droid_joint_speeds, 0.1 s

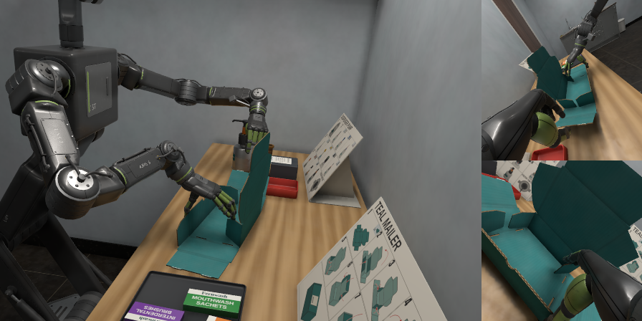R joints 45 39 -71 116 14 -74 68, 470 -99 867, 13 3 -99, 98 11 13, 96, tips 15 -19 119, 21 108 123, 4 114 121, -13 116 117, -27 105 101. L joints 64 44 -54 60 114 -84 -69, 537 257 968, -10 -23 -97, -19 96 -21, 10, tips 15 -29 124, 15 -64 126, 6 -44 74, -10 -41 66, -21 -39 60. Torso joints 457. Base. Camera 634 -1111 1394, -8 94 -32, 99 12 8

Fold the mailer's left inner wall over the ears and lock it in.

[0.01, -0.01, 0.00, -0.05, 0.02, 0.03, -0.02, 0.00, 0.000, 0.000, 0.000, 0.000, 0.000, 0.000, 0.000, 0.000, 0.000, 0.000, 0.000, 0.000, 0.000, 0.000, 0.000, 0.00, -0.01, 0.00, -0.02, 0.00, 0.00, -0.01, 0.91, 0.000, 0.000, 0.000, 0.000, 0.000, 0.000, 0.000, 0.000, 0.000, 0.000, 0.000, 0.000, 0.000, 0.000, 0.000, 0.000, 0.000, 0.000, 0.00]
